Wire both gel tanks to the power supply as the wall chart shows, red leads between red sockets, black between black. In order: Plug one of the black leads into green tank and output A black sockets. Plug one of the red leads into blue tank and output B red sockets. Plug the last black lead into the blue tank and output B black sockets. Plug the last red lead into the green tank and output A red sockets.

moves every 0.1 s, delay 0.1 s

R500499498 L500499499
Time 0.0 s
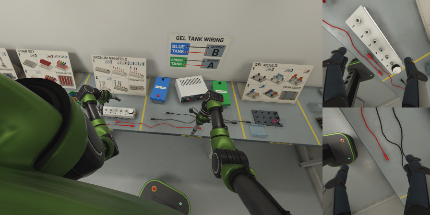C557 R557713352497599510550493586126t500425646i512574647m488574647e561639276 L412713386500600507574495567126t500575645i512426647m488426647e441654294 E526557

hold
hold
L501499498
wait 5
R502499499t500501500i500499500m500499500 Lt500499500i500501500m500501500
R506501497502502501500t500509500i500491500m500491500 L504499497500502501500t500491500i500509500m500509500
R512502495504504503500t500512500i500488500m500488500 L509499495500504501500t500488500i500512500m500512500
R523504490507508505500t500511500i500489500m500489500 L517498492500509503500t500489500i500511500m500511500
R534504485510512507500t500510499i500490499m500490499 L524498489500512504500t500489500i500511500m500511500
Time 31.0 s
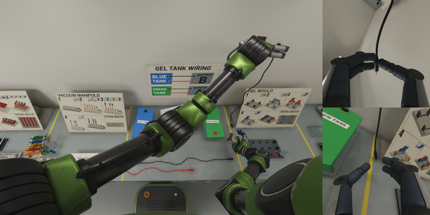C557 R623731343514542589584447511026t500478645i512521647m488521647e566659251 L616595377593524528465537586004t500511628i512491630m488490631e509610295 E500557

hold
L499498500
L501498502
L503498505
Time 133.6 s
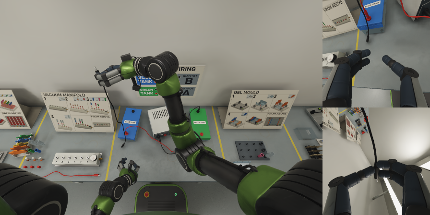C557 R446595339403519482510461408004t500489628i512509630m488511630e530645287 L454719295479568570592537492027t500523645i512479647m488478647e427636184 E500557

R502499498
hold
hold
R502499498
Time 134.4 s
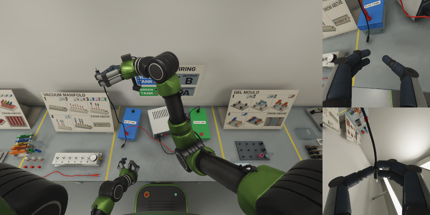C557 R446595338403519482510461408004t500489628i512509630m488511630e530645287 L455719295479568570592537492027t500523645i512479647m488478647e427636184 E500557

hold
hold
hold
hold
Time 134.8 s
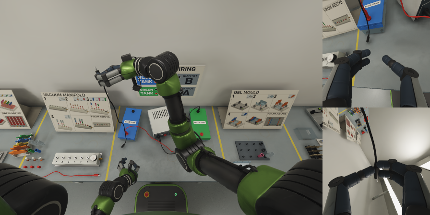C557 R446595338403519482510461408004t500489628i512509630m488511630e530645287 L455719295479568570592537492027t500523645i512479647m488478647e427636184 E500557

hold
hold
hold
hold
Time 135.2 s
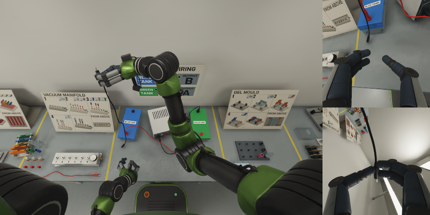C557 R446595338403519482510461408004t500489628i512509630m488511630e530645287 L455719295479568570592537492027t500523645i512479647m488478647e427636184 E500557

hold
hold
hold
L496502502499500501500
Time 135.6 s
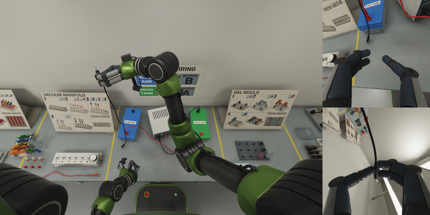C557 R446595338403519482510461408004t500489628i512509630m488511630e530645287 L455719295479568570592537492027t500523645i512479647m488478647e427636184 E500557

L491505505497500504500
L485509511494502507500
L482511515491505511500
L482512519489510513500
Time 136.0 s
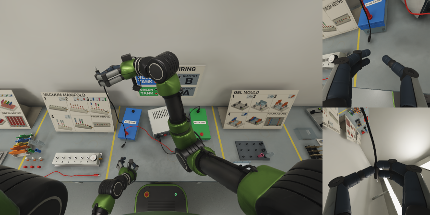C557 R446595339403519482510461408004t500489628i512509630m488511630e530645287 L451721298476570567590541489027t500523645i512479647m488478647e439639185 E500557

L485512520487513514500
L488511520487515514500
L490509519487515514500
L490507519487515514500
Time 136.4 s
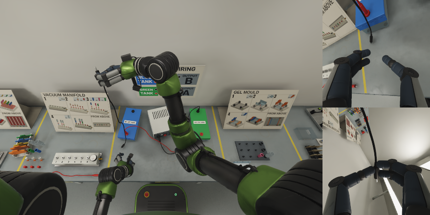C557 R446595338403519482510461408004t500489628i512509630m488511630e530645287 L446725304474575561580552470027t500523645i512479647m488478647e445646195 E500557

L491504519486515514500
L490503519486515513500
L490502519485515513500
L489501519485515511500
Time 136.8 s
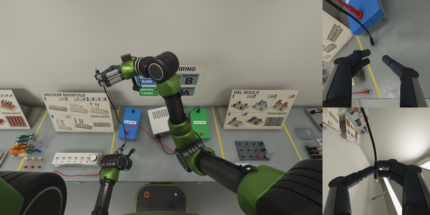C557 R446595338403519482510461408004t500489628i512509630m488511630e530645287 L442728311473580553563557447027t500523645i512479647m488478647e445652207 E500557

L489501518484515509500
L488503515485514502500
L489505511487512496500
L490508506491509489500
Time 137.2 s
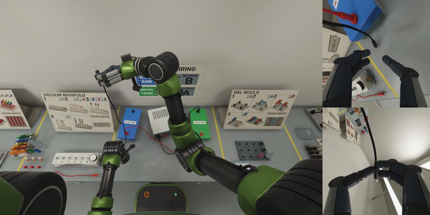C557 R446595338403519482510461408004t500489628i512509630m488511630e530645287 L439728316475586544550551430027t500523645i512479647m488478647e447656219 E500557

L493509502495507483500
L495508498500503480500
L496506498504501478500
L497503498508498479500
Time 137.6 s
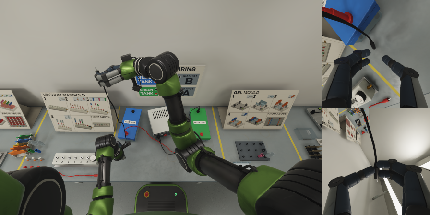C557 R446595338403519482510461408004t500489628i512509630m488511630e530645286 L437732316494591541553537424027t500522645i512479647m488478647e451657224 E500557

L496500499511496480500
L496497500513494481500
L496496502514493483500
L498500506513494486500
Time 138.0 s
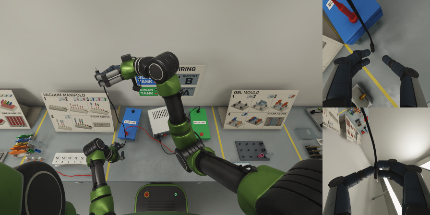C557 R446595338403519482510461408004t500489628i512509630m488511630e530645287 L436732317513585552564532431027t500522645i512479647m488478647e456657225 E500557

L500507510510495489500
L503515515507497493500
L505521518
L506520517
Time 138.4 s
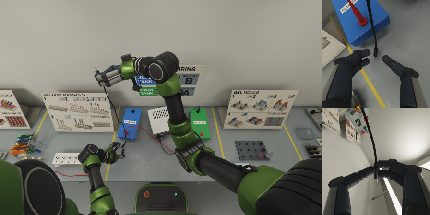C557 R446595338403519482510461408004t500489628i512509630m488511630e530645287 L436734321520576561572532438027t500522645i512479647m488478647e455658229 E500557

L505516513
L503509507
hold
hold
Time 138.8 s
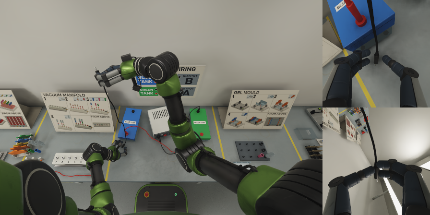C557 R446595338403519482510461408004t500489628i512509630m488511630e530645286 L437739325520576562572532438027t500522645i512479647m488478647e453659231 E500557

hold
hold
hold
hold
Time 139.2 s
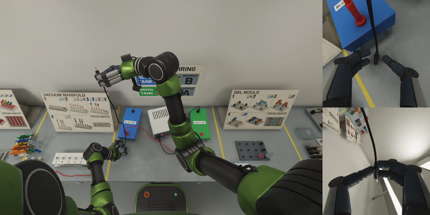C557 R446595338403519482510461408004t500489628i512509630m488511630e530645287 L437739325520576562572532438027t500522645i512479647m488478647e453659232 E500557

hold
L501499498
hold
hold
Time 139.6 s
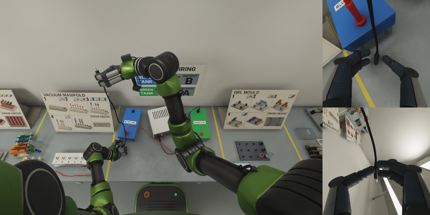C557 R446595338403519482510461408004t500489628i512509630m488511630e530645286 L437739325520576562572532438027t500522645i512479647m488478647e453658231 E500557

L501499499
hold
hold
L501499500498499501500t500495500i500505500m500505500
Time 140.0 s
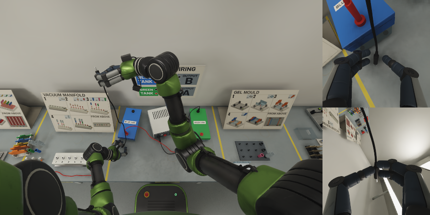C557 R446595338403519482510461408004t500489628i512509630m488511630e530645287 L437739325520576562572532438027t500522645i512479647m488478647e453658231 E500557

L501499500497498502500
L501499500497498502500t500495500i500505500m500505500
Lt500495500i500505500m500505500
Lt500495500i500505500m500505500
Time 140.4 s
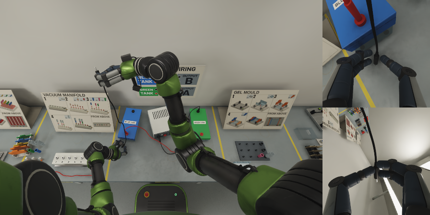C557 R446595338403519482510461408004t500489628i512509630m488511630e530645286 L437739325517578560573531439016t500517645i512484647m488484647e452658231 E500557

Lt500495500i500505500m500505500
Lt500495500i500505500m500505500
Lt500499500i500506500m500505500
Lt500496498i500503498m500503498
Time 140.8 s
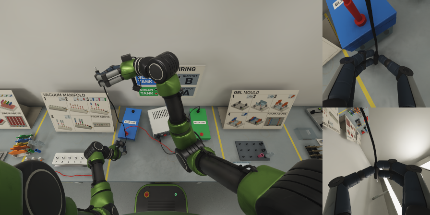C557 R446595338403519482510461408004t500489628i512509630m488511630e530645286 L437739325517578560573531439008t500514646i512489648m488488647e452659231 E500557

Lt500489495i500508496m500508496
Lt500482491i500512494m500512494
Lt500482491i500513494m500513494
Li500514494
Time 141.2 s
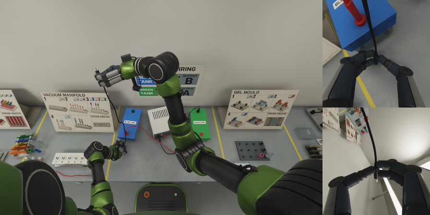C557 R446595338403519482510461408004t500489628i512509630m488511630e530645286 L437739325517578560573531439005t500511644i512489646m488489646e452658231 E500557

Lt500485493
R502499500 L501498499
R505500507501500499500 L502494499
R510501517502501498500 L503488500
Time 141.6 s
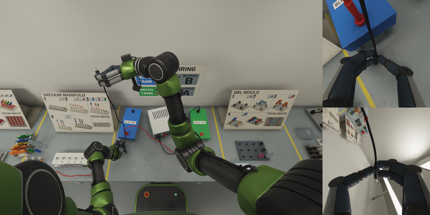C557 R447595339404519482510462408004t500489628i512509630m488511630e530645287 L437739325517578560573531439005t500511644i512489646m488489646e452658231 E500557

R517502532503503496500 L504479501501502500500
R524502545504505495500 L505472501503504500500
R529502556505506494500 L504469500506507500500
R532503561506507494500 L502470499509509500500
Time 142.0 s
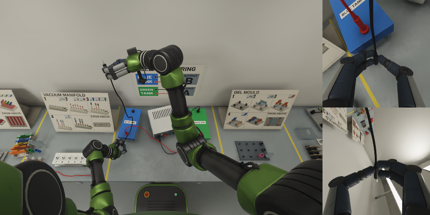C557 R453596352404524487504465407004t500489628i512509630m488511630e532642293 L439731326519577561570533437005t500511644i512489646m488489646e454658229 E500557

R533503563506507493500 L500473498512512500500
R533503561506508493500 L498475497513514500500
R534501554505508492500 L497475497515515500500
R534498545505508492500 L497473497516516500500
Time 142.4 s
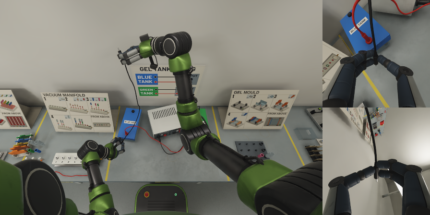C557 R463597372405532496494471405004t500489628i512509630m488511630e535636302 L438723325529568568561542433005t500511644i512489646m488489646e456658227 E500557

R536494534505509491500 L498472496517517500500
R537491525506510491500 L498470495518517500500
R537489519506510491500 L499468494519517500500
R538488516505510491500 L499466494519516499500
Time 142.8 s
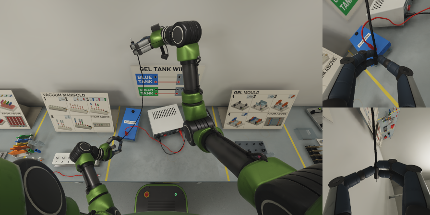C557 R475595383409542508482478404004t500489628i512509630m488511630e538633307 L438713324542554573548555432005t500511644i512489646m488489646e458658228 E500557

R537487513504510491500 L500465496520515498500
R537487510504510491500 L499464499520514496500
R536487506503510490500 L499463505520511494500
R535486502503510490500 L498462511519508492500
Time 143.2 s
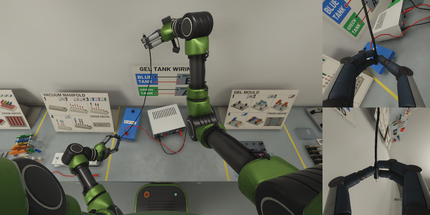C557 R487592388416550519469485406004t500489628i512509630m488511630e540630310 L438701324556535575540568439005t500511644i512489646m488489646e458658230 E500557

R535485500502511491500 L497465521516503488500
R534485498502511491500 L497469530511499485500
R533487497502511491500 L498477538505494482500
R532488496502511490500 L500485542499491480500
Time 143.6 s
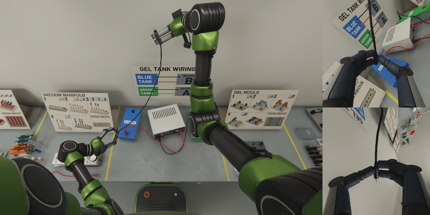C557 R498587388424558531457491410004t500489628i512509630m488511630e542628313 L437690333560515578549570448005t500511644i512489646m488489646e453659235 E500557

R531490494501511490500 L502493542493489480500
R530491493501511491500 L503498541489489480500
R528492491500511491500 L505503539486490481500
R527493491500511491500 L507506537485490482500
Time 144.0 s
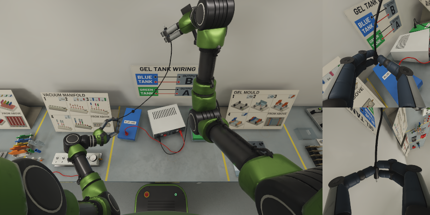C557 R508585387435564540445497416004t500489628i512509630m488511630e542626314 L437689347553511584569551449005t500511644i512489646m488489646e447659241 E500557

R525496490500511491500 L509508536484491483500
R522499490500510491500 L511511534483491483500t500486494i500515493m500514494
R519503489499511491500 L513513534482492483500
R517506489499511491500 L514515533482492484500
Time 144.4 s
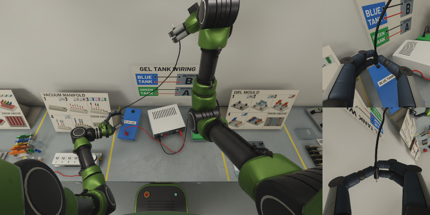C557 R516584384447570547436503424004t500489628i512509630m488511630e541626314 L440692359547517587582527450005t500511644i512489646m488489646e443659247 E500557

R515509488499511491500 L516517533481492485500
R512513489499511491500 L518520534481492487500
R507520488498511491500 L519524536482492489500
R501528489498511490500 L519528537485493493500
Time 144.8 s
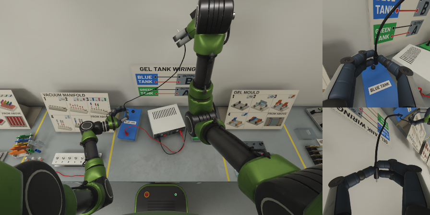C557 R520589381461576552427509432004t500489628i512509630m488511630e537628311 L446699371543528586589503454005t500511644i512489646m488489646e440659255 E500557

R494537489498511490500 L515530536490494499500
R489543489498510491500 L510530533496496504500
R486546489498510491500 L504528524500498507500
R487543490498509492500 L501525516503499508500
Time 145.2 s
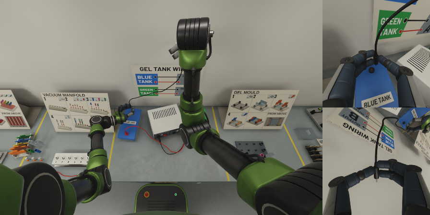C557 R518602378475580554421515441004t500489628i512509630m488511630e533636301 L449709382538535586591500459005t500511644i512489646m488489646e438656266 E500557

R490535491498508493500 L499521508
R493525493499506495500 L500515503502500504500
R496514495 L501509500
L501503499
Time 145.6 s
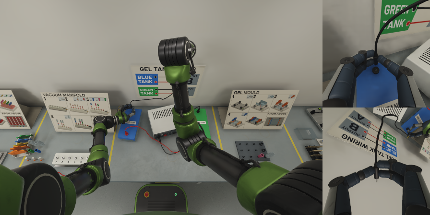C557 R515612376485582555418520447004t500489628i512509630m488511630e531641294 L449716384536535587591506460005t500511644i512489646m488489646e437655270 E500557

hold
R502500499
hold
hold
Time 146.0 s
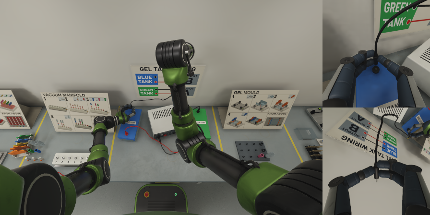C557 R515612376485583555417520447004t500489628i512509630m488511630e530641293 L449716384536535586591506460005t500511644i512489646m488489646e437655270 E500557

hold
L501503498500500501500
L501507498501501502500
L501510498
L501510499501501502500
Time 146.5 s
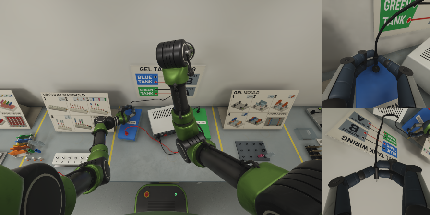C557 R515612376485582555417520447004t500489628i512509630m488511630e531641293 L449718384536535586591508459005t500511644i512489646m488489646e437655271 E500557

L501509499
L501507499
L501505499
L501504498
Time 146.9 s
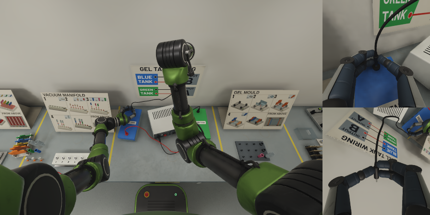C557 R515612376485583555417520447004t500489628i512509630m488511630e531641293 L449721384536535586591509459005t500511644i512489646m488489646e436654273 E500557

hold
hold
hold
hold
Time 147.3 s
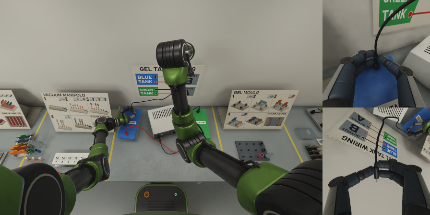C557 R515612376485582555417520447004t500489628i512509630m488511630e530641293 L449721384536535587591509459005t500511644i512489646m488489646e436654274 E500557

hold
L501504499t500482491i500518491m500516492
L501506498t500472484i500526486m500525487
L501509498t500469481i500528484m500527485
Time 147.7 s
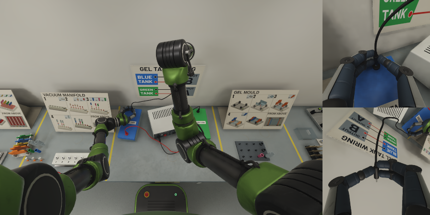C557 R515612376485582555417520447004t500489628i512509630m488511630e530641293 L449721385536535587591509459004t500511644i512489646m488490646e435654274 E500557

L501511498
L501511499t500469479i500527485m500526486
L501512498
hold
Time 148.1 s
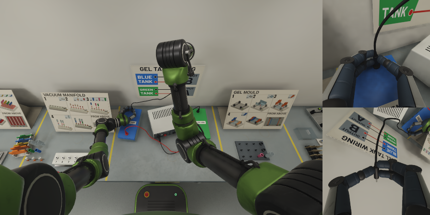C557 R515612377485582555417520447004t500489628i512509630m488511630e530641294 L449723385536534587591509459003t500509643i512489646m488490646e434653278 E500557

hold
hold
hold
hold
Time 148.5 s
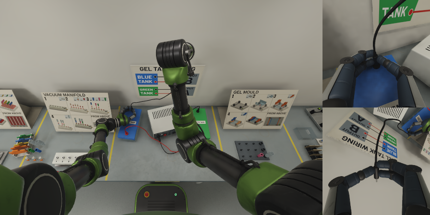C557 R515612377485582555417520447004t500489628i512509630m488511630e530641295 L448723386536533587591509459003t500509643i512489646m488490646e434653278 E500557

L501511498
hold
L501510499497500501500
L501509499496500501500
L501508499495499502500
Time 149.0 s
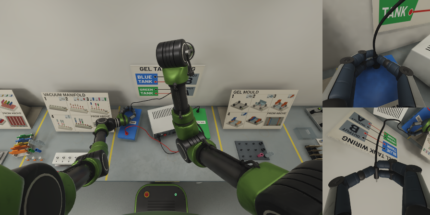C557 R515612377485582555417520447004t500489628i512509630m488511630e530641295 L448723386536535587590510458003t500509643i512489646m488490646e434653278 E500557

L501508499
hold
L500508499500500499500
L500509498502501498500
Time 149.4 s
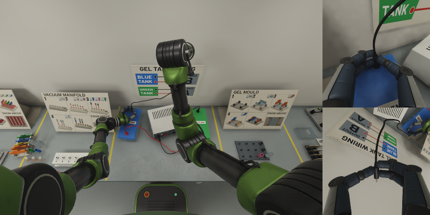C557 R515612377485582555417520447004t500489628i512509630m488511630e530641295 L449723386535536586591510459003t500509643i512489646m488490646e435653277 E500557

L500510498504501497500
L500510497503500498500
L500510498501500501500
L501510498498500503500
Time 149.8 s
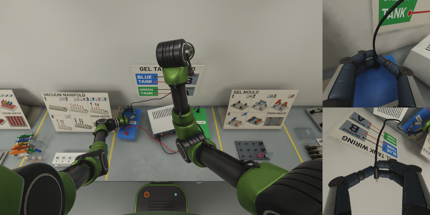C557 R515612377485582555417520447004t500489628i512509630m488511630e530641295 L448723386537531588590510458003t500509643i512488646m488490646e434652279 E500557

L501510499496500503500
L501510499495499501500
L500510499495499498500
L500511499495498496500
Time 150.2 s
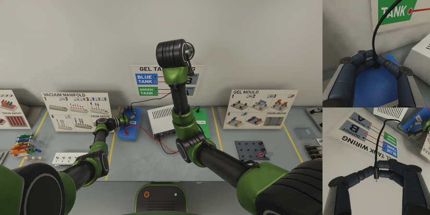C557 R515612377485582555417520447004t500489628i512509630m488511630e530641295 L448723386536533587590511458003t500509643i512488646m488489646e434653278 E500557

hold
L500511499497499499500
L501511499498500501500
L501511499499500502500
